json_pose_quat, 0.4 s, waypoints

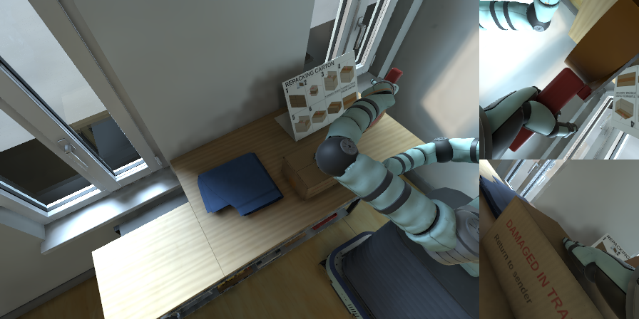R 442 162 70, 30 11 -95, 89 32 31, 29, tips 46 87 62, 23 124 77, 4 133 80. L 535 -39 394, 88 -43 -21, 48 84 26, 0, tips 19 -20 106, 16 -27 68, 3 -27 67. Base. Camera 119 683 983, 52 -20 -83, -46 -89 -7
{"right": {"position": [0.442, 0.162, 0.070], "rotation": [0.091, 0.567, 0.808, 0.131], "gripper": 0.029, "thumb": [0.046, 0.087, 0.062], "index": [0.023, 0.124, 0.077], "middle": [0.004, 0.133, 0.080]}, "left": {"position": [0.535, -0.039, 0.394], "rotation": [0.624, 0.278, 0.728, -0.060], "gripper": 0.000, "thumb": [0.019, -0.020, 0.106], "index": [0.016, -0.027, 0.068], "middle": [0.003, -0.027, 0.067]}, "base": [0.000, 0.000, 0.000]}

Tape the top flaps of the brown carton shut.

{"right": {"position": [0.443, 0.161, 0.064], "rotation": [0.082, 0.569, 0.810, 0.116], "gripper": 0.013, "index": [0.023, 0.116, 0.086], "middle": [0.003, 0.122, 0.092]}, "left": {"position": [0.534, -0.139, 0.329], "rotation": [0.559, 0.388, 0.729, 0.071], "thumb": [0.019, -0.023, 0.106], "index": [0.016, -0.027, 0.065], "middle": [0.003, -0.027, 0.060]}}
